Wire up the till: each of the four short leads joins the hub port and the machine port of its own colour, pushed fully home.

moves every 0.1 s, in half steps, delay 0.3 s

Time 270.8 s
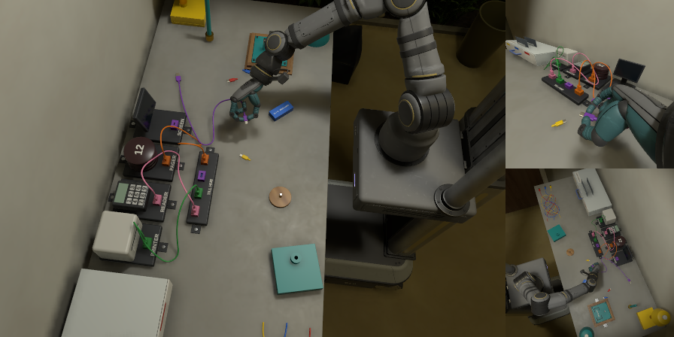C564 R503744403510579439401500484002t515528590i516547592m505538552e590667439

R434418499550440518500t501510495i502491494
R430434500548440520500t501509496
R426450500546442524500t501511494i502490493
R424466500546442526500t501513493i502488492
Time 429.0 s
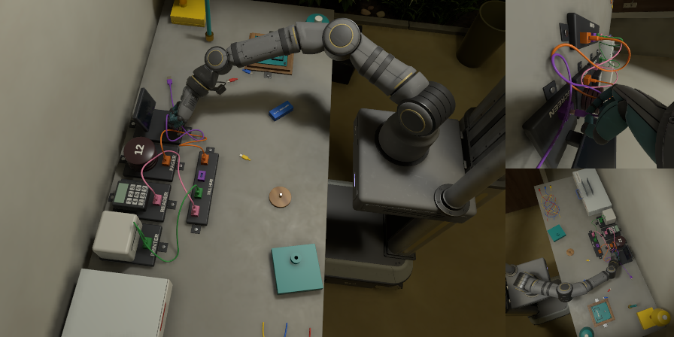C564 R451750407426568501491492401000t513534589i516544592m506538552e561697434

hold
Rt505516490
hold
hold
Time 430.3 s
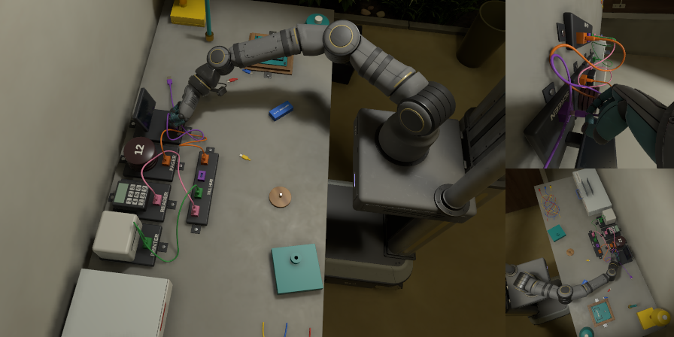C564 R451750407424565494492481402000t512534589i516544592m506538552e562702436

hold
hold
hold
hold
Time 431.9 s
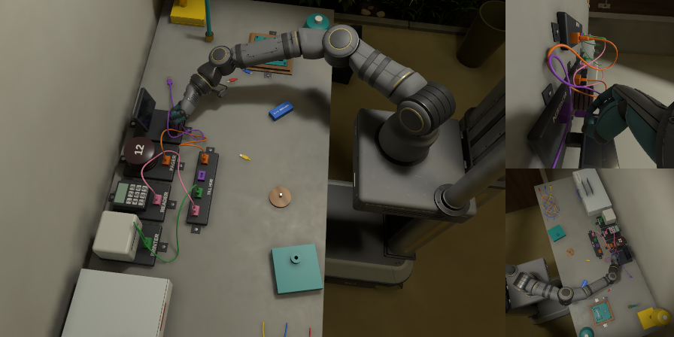C564 R451750408423563486492469405000t512534589i516544592m506538552e563707438

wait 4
R500502500500500502500
R500502500500500504500
R500500500500500506500
hold
hold
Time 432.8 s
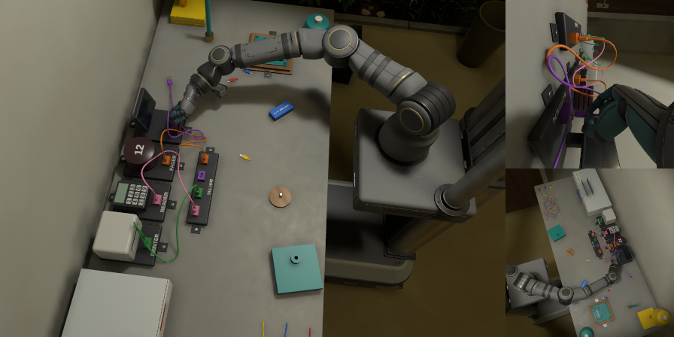C564 R451750408424563485492468406000t512535589i516544592m506538552e563707438

hold
hold
hold
hold
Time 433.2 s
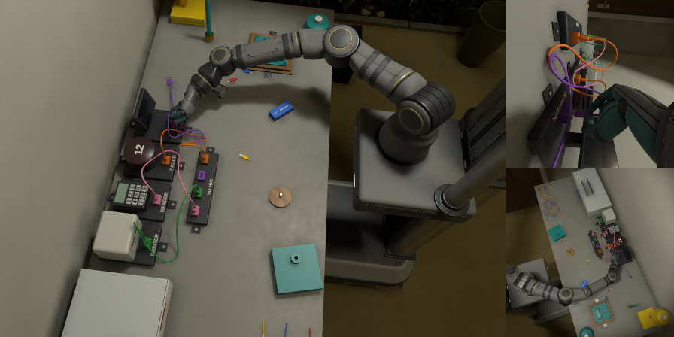C564 R451750408422561486492468406000t512534589i516544592m506538552e563708438

hold
R500500498
hold
hold
R500500498
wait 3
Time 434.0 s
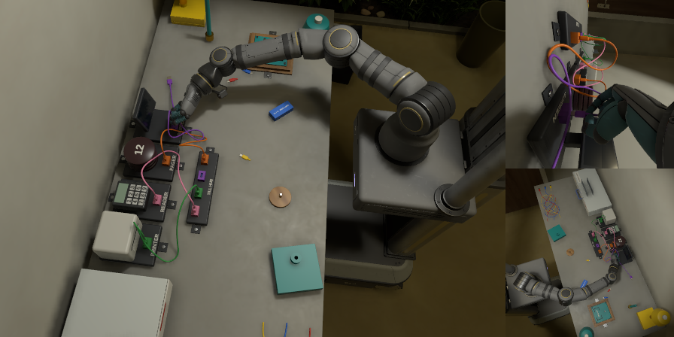C564 R451750408422561486492468406000t512534589i516544592m506538552e563708438

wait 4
R500500500500502500500
R502500500500504498500
hold
R502500500500504498500
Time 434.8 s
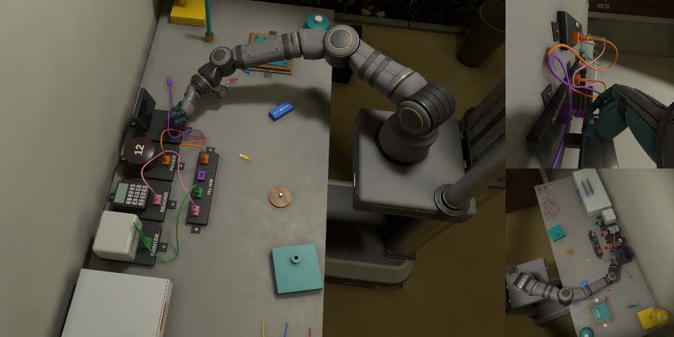C564 R451750407422561486493468406000t512534589i516544592m506538552e563708438

hold
hold
hold
hold
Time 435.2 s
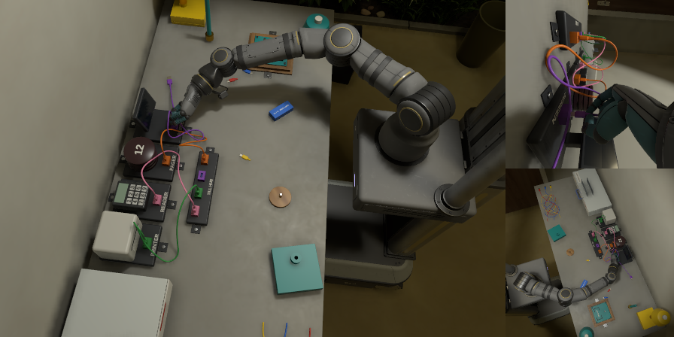C564 R451750407422562487491468406000t512534589i516544592m506538552e564707439

hold
hold
hold
hold
hold
R500502502
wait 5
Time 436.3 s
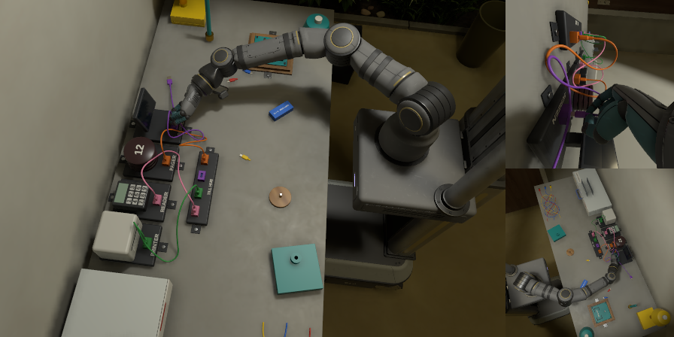C564 R451750407422562487490468406000t512534589i516544592m506538552e564707439

hold
hold
hold
hold
R500504502
hold
R500506502
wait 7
R498506502504500500500
R498508502508500499500
R498510502512500499500
R498512502514500499500
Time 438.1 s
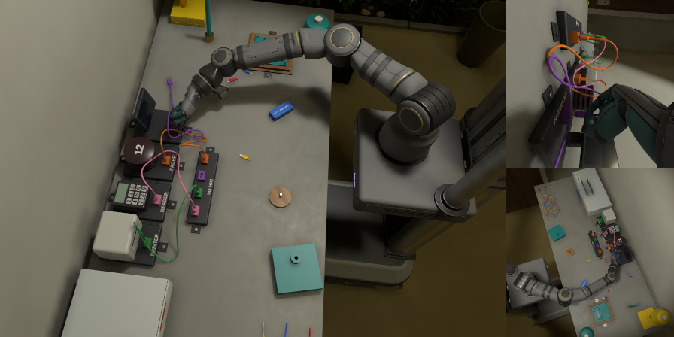C564 R451750408422562487490468406000t512535589i516544592m506538552e564707439

hold
hold
hold
hold
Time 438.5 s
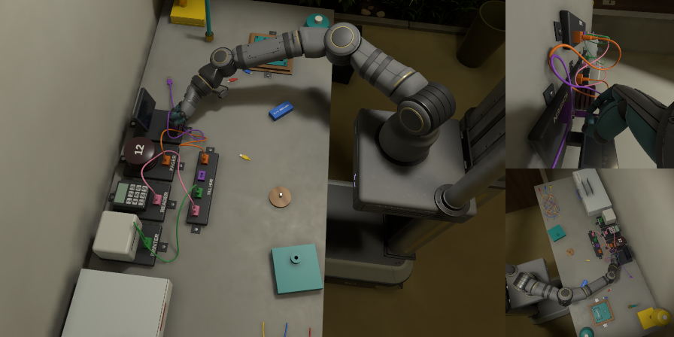C564 R451751408422562491490473404000t512535589i516544592m506538552e563706439

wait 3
R500512504
R500514506
R498516506498500498500
R498518506
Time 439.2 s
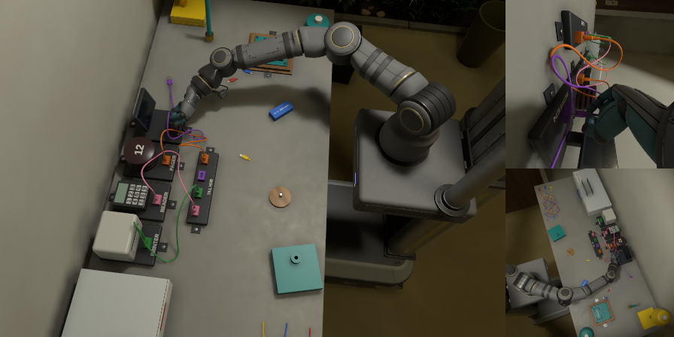C564 R451751407423563492490475404000t512535589i516544592m506538552e563705438

hold
R498516506
R498516506500500500500
hold
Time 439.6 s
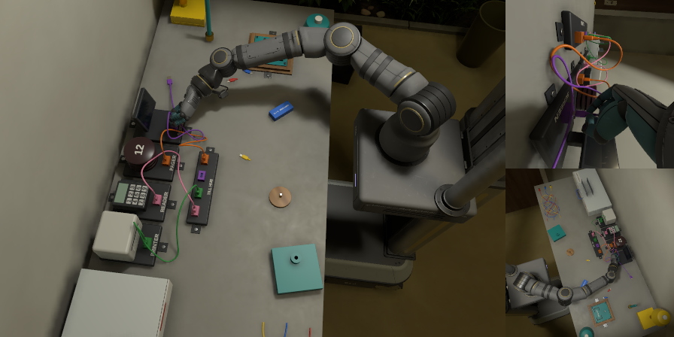C564 R451751408423563491490474404000t512535588i516544592m506538552e563705438

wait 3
R498518506
R498520506504500500500
R498522506
R498524506506500500500
hold
R498520506
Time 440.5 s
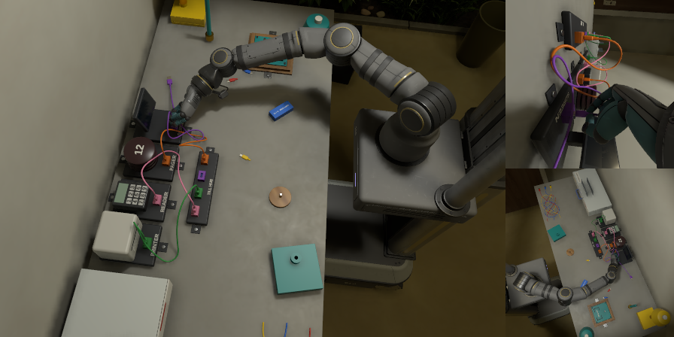C564 R451751408423563491490473404000t512535588i516545592m506538552e563706438

hold
hold
hold
hold
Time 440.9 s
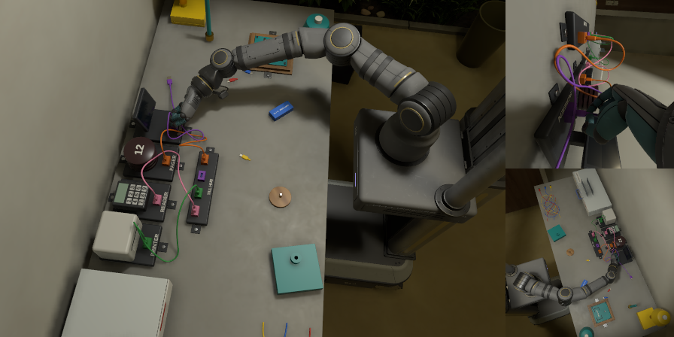C564 R451752408423563492490475404000t512535588i516545592m506538552e563706438

hold
R498522506
R497524506
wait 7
R498510504t505512493i504484490m500500501
R498500502500500500500t503504497i501493495m500499504
R498498502t503494501i500504499m500497507
R500496502t502491502i499507500m500499505
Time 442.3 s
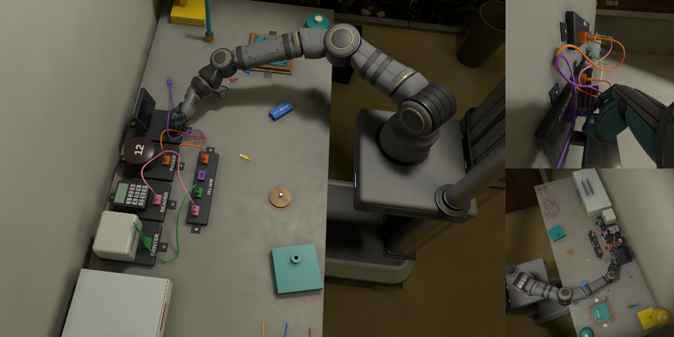C564 R451752408423563492490475404000t512536588i516545591m506538552e563706438

R506490501t503490503i499508501m500500504
R512484503t503491503i499506501m499501507
R522470502t501496501i500502500m499501507
R533460505t499500500m500501504
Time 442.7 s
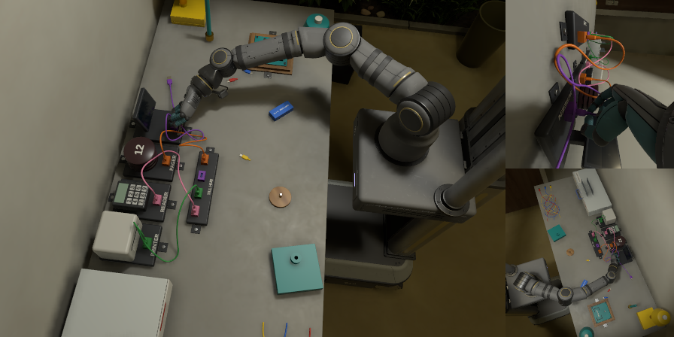C564 R451752408423563492490475404000t513530589i515550591m506536557e563706438

R547442506t499502499i500499500m500501500
R561426507
R573412508m500500499
R581404509
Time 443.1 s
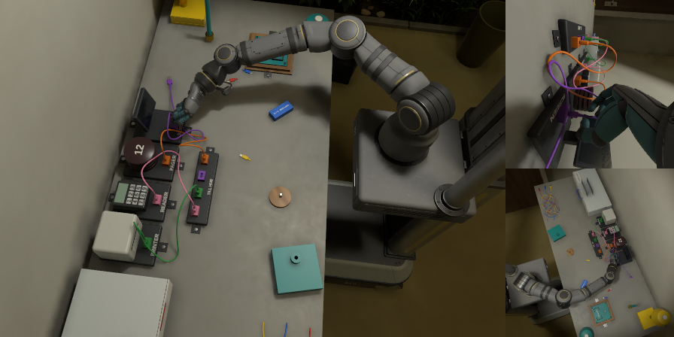C564 R455748409423563492490475404008t515525591i515554592m505537564e566703441

R581404509
R575412508
R555438506e554444504
Re530466500
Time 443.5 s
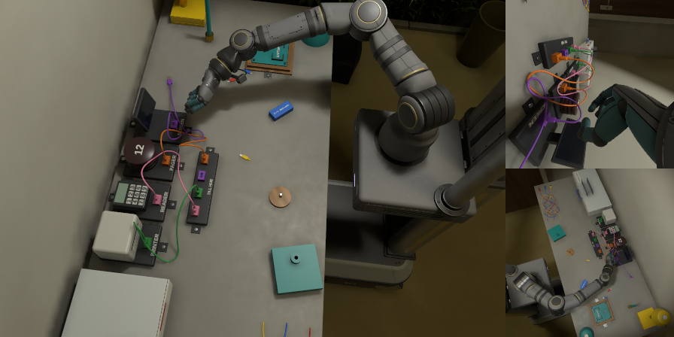C564 R466734410422563492490475404007t514526590i515553592m505537563e577692447

hold
hold
R500498500
hold
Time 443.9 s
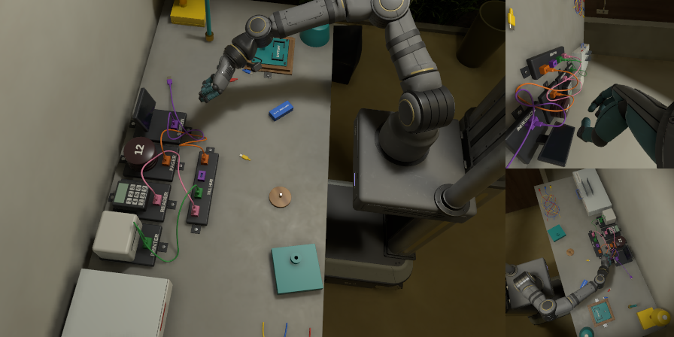C564 R474725411423563492490475404006t514526590i515553592m505537563e586683448

B500499500
B500491500
B500476500
B500460501
B500449501
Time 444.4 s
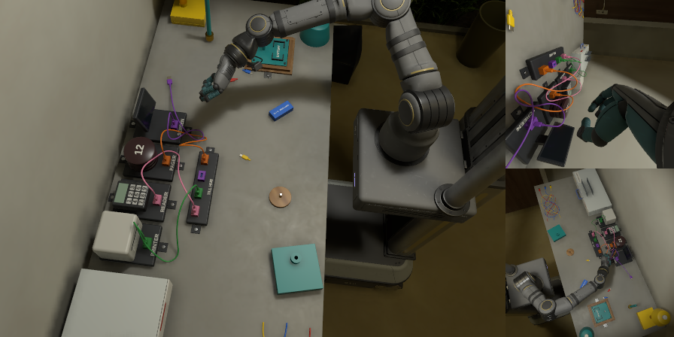C564 R474724411423563492490475404006t514526590i515553592m505537563e587682448

B500447500
B500452500
B500463500
B500480501
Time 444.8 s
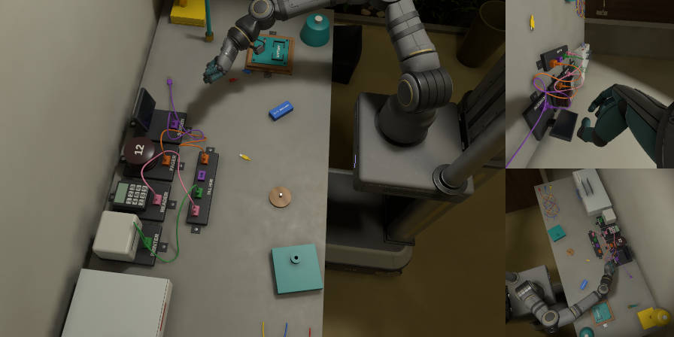C564 R476724425423563492490475404006t514526590i515553592m505537563e588682463

hold
hold
hold
hold
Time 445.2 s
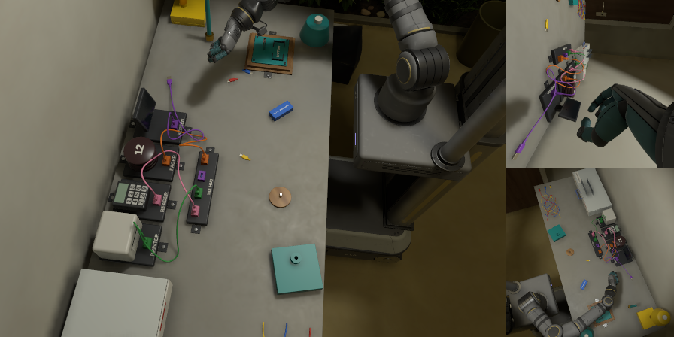C564 R477724442423563491490474404006t514526590i515553592m505537563e590682478

hold
hold
R496498496500500498500t500498500i500501500
R480486479505500484500t500497500i500502500
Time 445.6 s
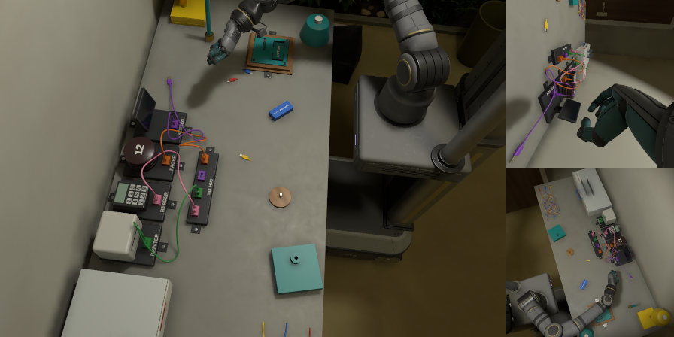C564 R477724440423563491490475404006t514526590i515553592m505537563e590682478

R459476461508502471500
R429482465511518467500
R406498483512538469500
R394518510510558475500
R394530526508570477500
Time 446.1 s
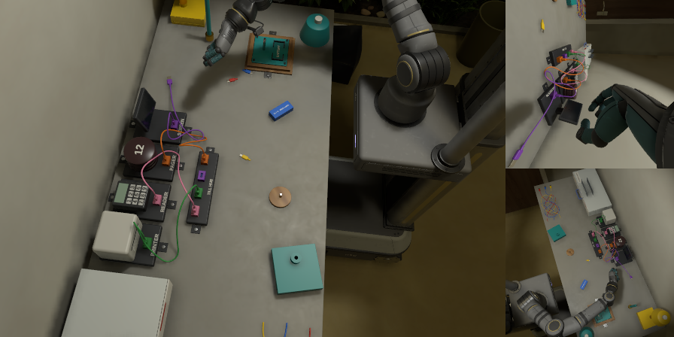C564 R474723437429570493488478403010t514524590i515555592m505537563e586678474

R401542536506576479500
R407548541507578481500
R417556547507580485500
R426564552509580489500
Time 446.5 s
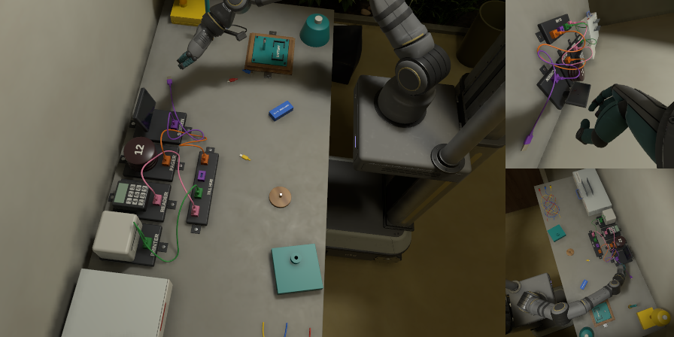C564 R461726438440579512463486408010t514523590i515555592m505537563e573673460

R442570559509582491500
R459574563509580493500
R479574564508578495500
R493574559508572497500
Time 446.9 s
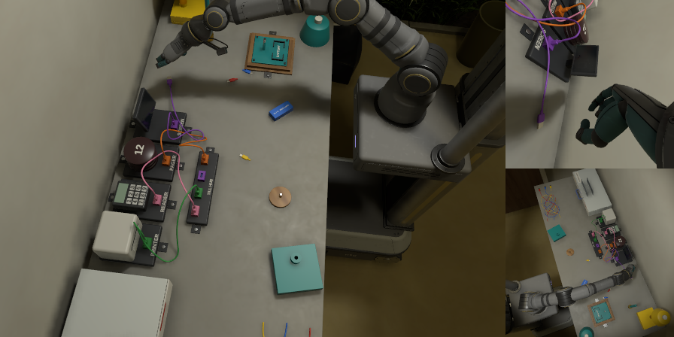C564 R447736447461584538424495435010t514523590i515555592m505537563e560676443

R499574544506558500500
R500568528506544500500
R501552516
R501530508502514500500
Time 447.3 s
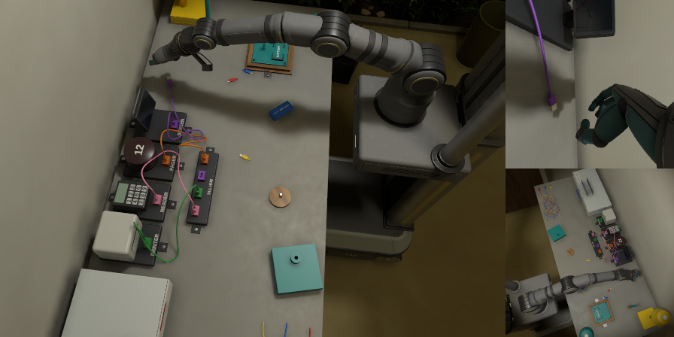C564 R444747456481584551406499466010t514523590i515555592m505537563e552687429

hold
hold
hold
hold
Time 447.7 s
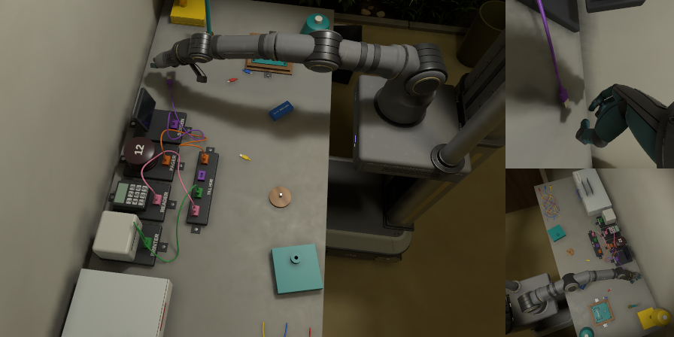C564 R444755459491582556401500484010t514523590i515555592m505537563e549697425

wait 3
R503504488
R504510474500498500500
R507516461500496500500
R507520457
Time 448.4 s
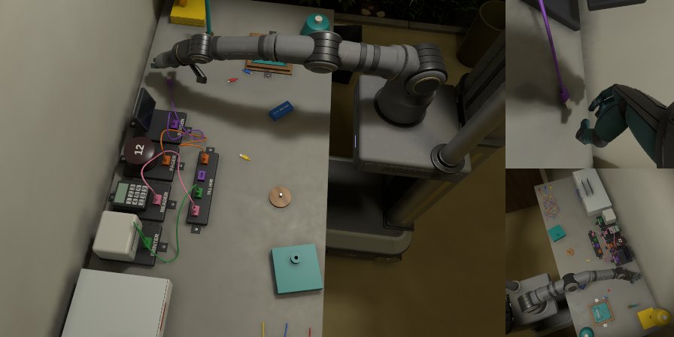C564 R444756460491582556401500485010t514523590i515555592m505537563e549698425

R507524461500496500500
R505530467500496500500
R504530478
R503528488
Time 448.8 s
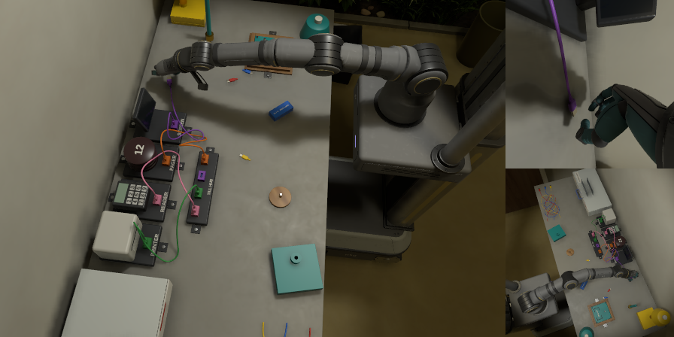C564 R445758454491582556401500483010t514523590i515555592m505537563e549697421

R502522496
R500516500
hold
hold
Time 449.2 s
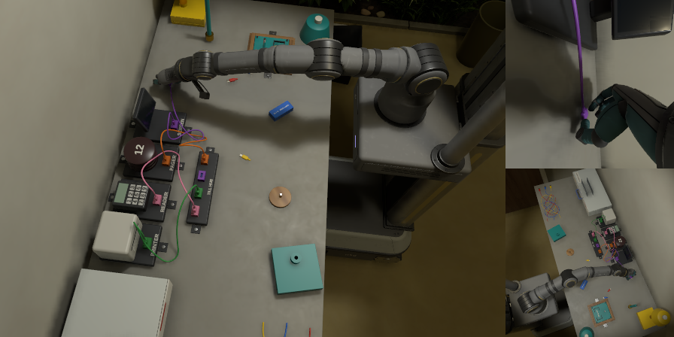C564 R446762451490582556402500482010t514523590i515555592m505537563e549697418

Ri500501500
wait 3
Rt500499501i499501501
hold
Ri499502501
hold
hold
Rt501504500i501496500
hold
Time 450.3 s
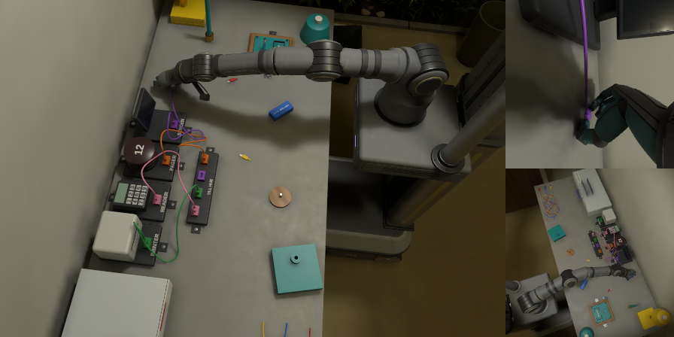C564 R445764450489582556402500482011t514523590i514556591m505537563e549699418

Rt501504500i501495500
Rt500503500i500495500
R502504502t500498500i499500500
Rt501503498i501495498m500500499
Rt501509495i502491495m500500497
Rt502514493i503487493
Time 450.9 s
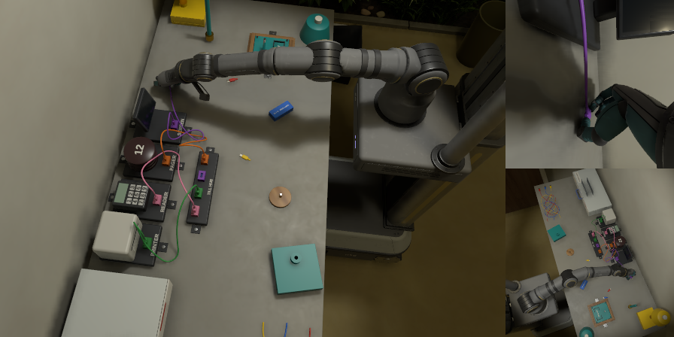C564 R445764450489582556402500482006t514526590i515552591m505537563e549699418

Rm500500497
Rt502514494i501486493m500500497
hold
Rt503514493m500500497
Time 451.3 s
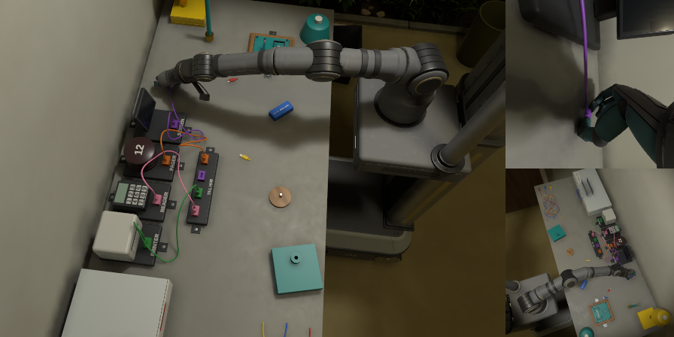C564 R445764450489582556402500482004t515527589i517551591m505537560e549699418

hold
hold
R504482502m500500498
R510460497500502500500
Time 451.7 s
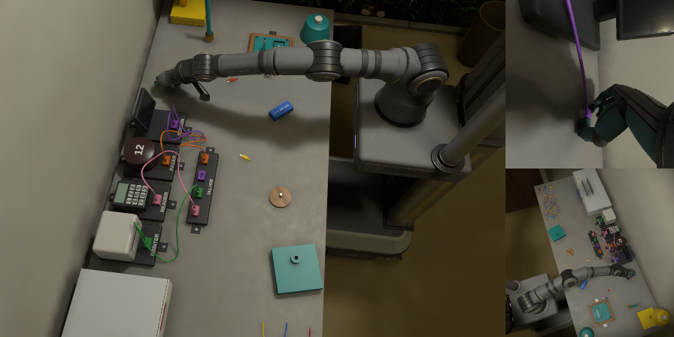C564 R446764450489582556402500482004t514527590i515551591m505537557e549699418

R529430484500520500500t502513493i503488493m500500498
R550410470500540500500t501508496i502492496m500501498
R577406456500556500500t500506497i499494497
R598410446500562500500t501507496i496493496
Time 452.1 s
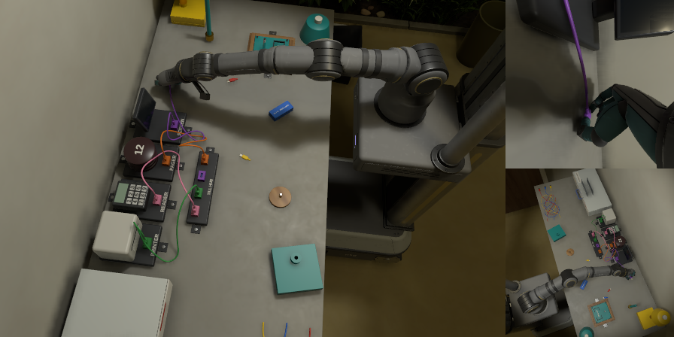C564 R446762450490582556402500482004t515527590i515551591m505537555e549697418

R616424439500564500500t501509495i499491495
R627438434500562500500t502511495i502490495
R633454429500560500500t501513494i502489494
R637466429502556500500t501514493i502488493e583470403
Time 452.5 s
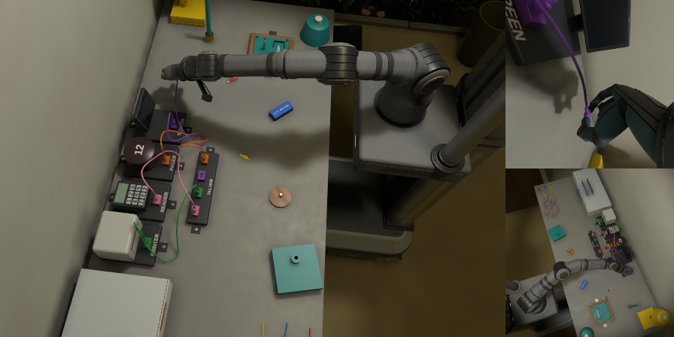C564 R456750444503583556400500504005t515527590i515550591m505538553e554686405

R639478427502554500500t501515492i502487492e583480411
R639486427502552500500t501516492i503485492
R639494427500552498500
R639500427500552498500
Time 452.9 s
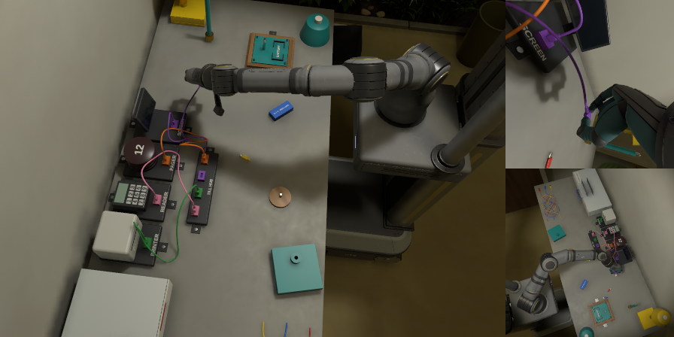C564 R476742434519583553406500535005t515527590i515551591m505538553e566679388

R639510427500552498500
R639518429500552498500
R637528429500554498500
R635534431500556498500
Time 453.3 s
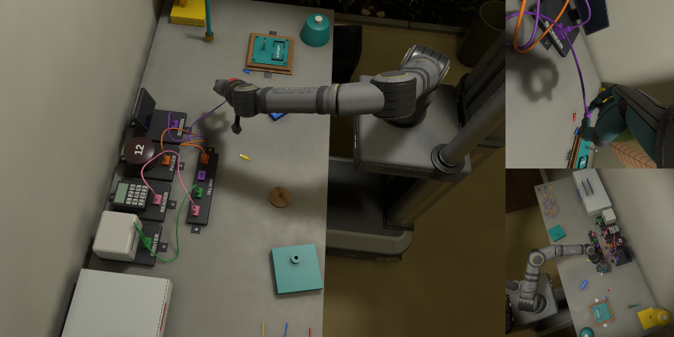C564 R497740422533583546419500559005t515527590i516550592m505538553e579676377

R631546431502560498500e549520466
R625558436502564498500e538528469
R610570445502564498500
R591578457500562498500
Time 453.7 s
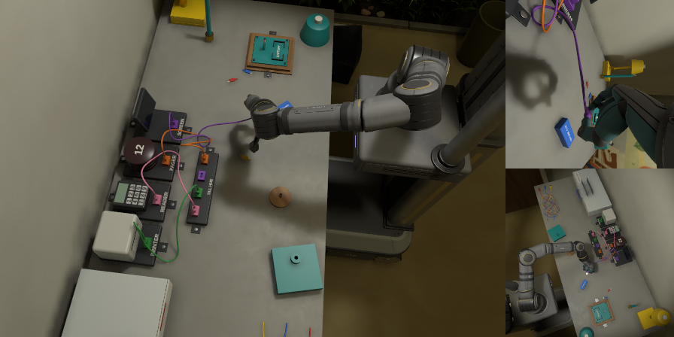C564 R519744410544583534438500579005t514527590i516550592m505538553e589675371

R566582471500552498500
R543576483500538498500
R523554490
Rt502514493i502487491
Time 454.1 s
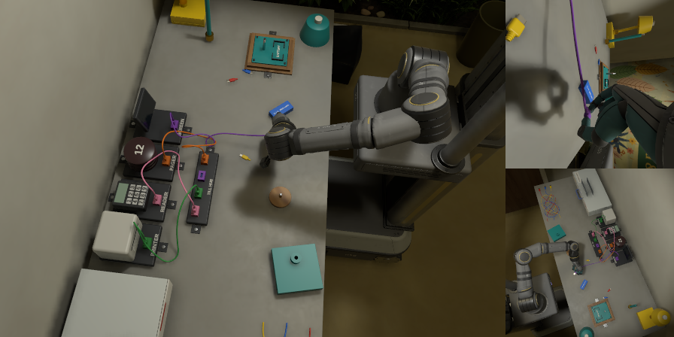C564 R535752401552583521463499593005t514527590i516550592m505538553e594680367

R504512500498504500500t502509496i501491495
Rt502507497i500492496
hold
Ri501493496
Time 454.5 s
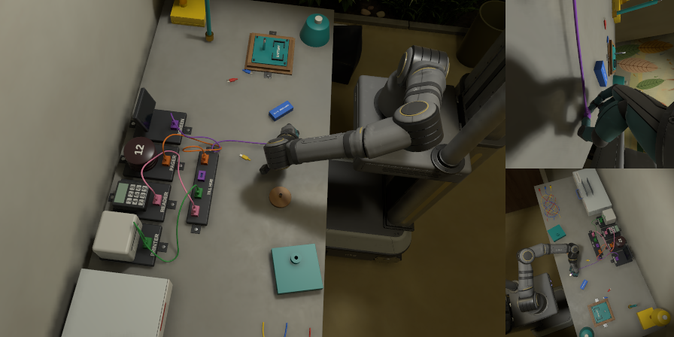C564 R542763398556582511482499598005t514527590i516550592m505538553e591685365

hold
hold
R500498500t500504498i501496498
R500496500t499500500i500500501
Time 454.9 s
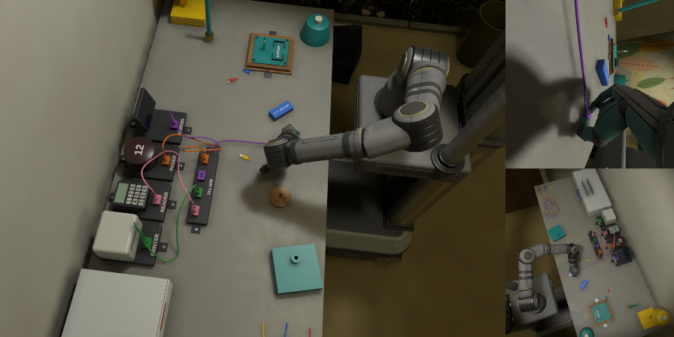C564 R542764398556582510483500599005t516527591i515550592m505538553e591685365

Rt500499500i500501500
R500494502t500498500i500502500
R498476502t500498500i499502499
R494454504500498500500t500497500i500503500
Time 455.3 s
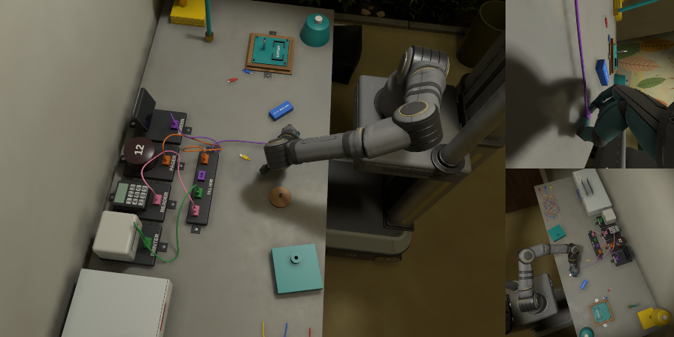C564 R542764398556582510483500599006t516526591i515550592m505538553e591685366

R481432512498486504500t500497500
R461422519497474510500t500499500i500503500m500499504
R434426525495460516500t499500500m500500505
R410438529494450521500m500500506e511470513
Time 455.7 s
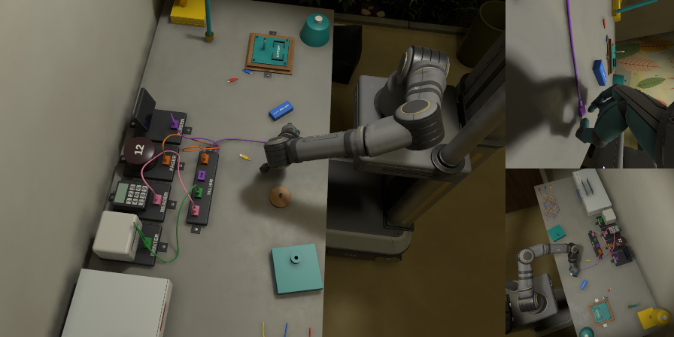C564 R542761398556583510483500599009t515524591i515553592m505538553e592683366

R388448527492444523500m500500505e499476514
R374454524490440523500m500499504e487480517
R367458513486436525500m500499503
R366460503482432526500m500500502
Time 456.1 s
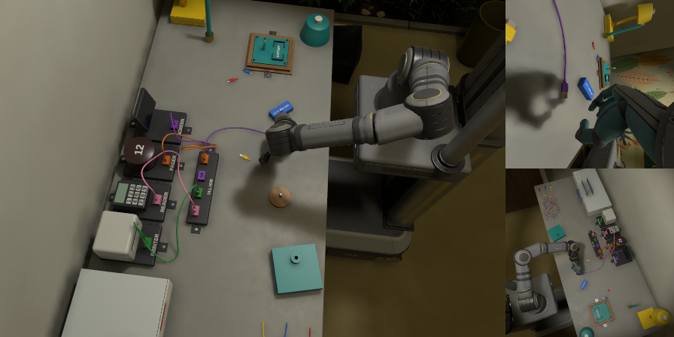C564 R536751400549586515470501595011t515523591i515556592m505537557e595677368

R369462488478428524500
R376464480476428524500
R385468469474428522500
R394472458471426518500
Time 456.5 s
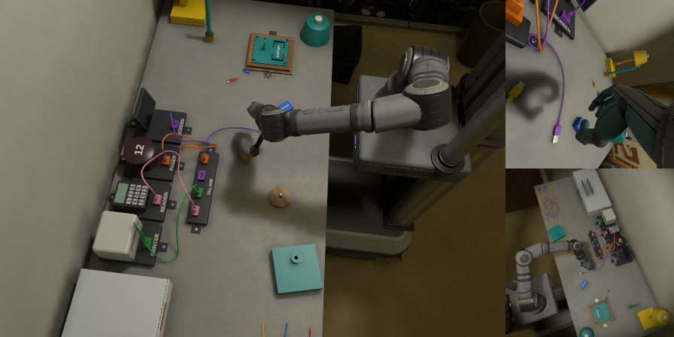C564 R514743403530593523438501578011t515523591i515556592m505536562e592673372

R408476451471426516500
R417480444469426512500
R433484441467428511500
R447486438466428507500
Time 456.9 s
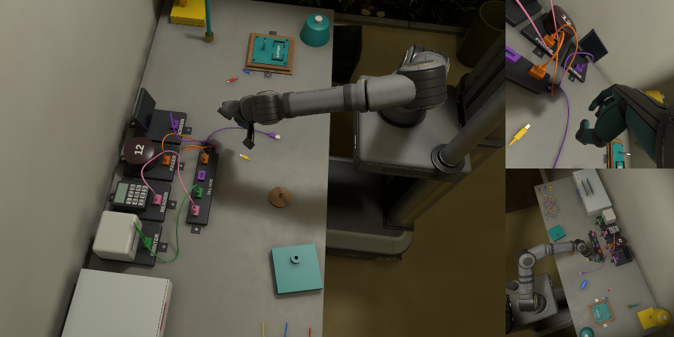C564 R497739400514597519415501553011t515523591i515556592m505537562e588666379

R463488437464428505500
R479490437464428503500
R495492440464428499500
R510494443465426495500
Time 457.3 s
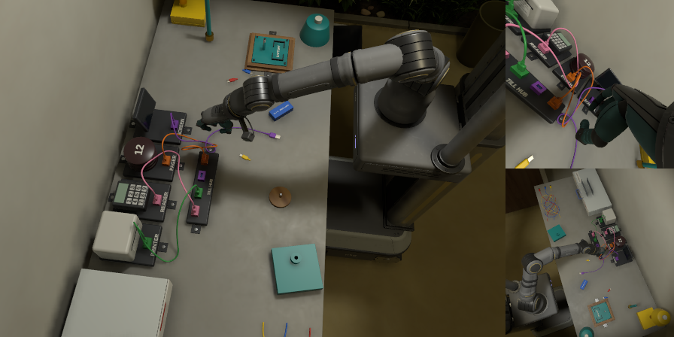C564 R484737391503600507401502517011t515523591i515556592m505537562e581660392

R524498450465426491500
R537502457465426489500
R551508466467426485500e463524559
R562512475469426482500
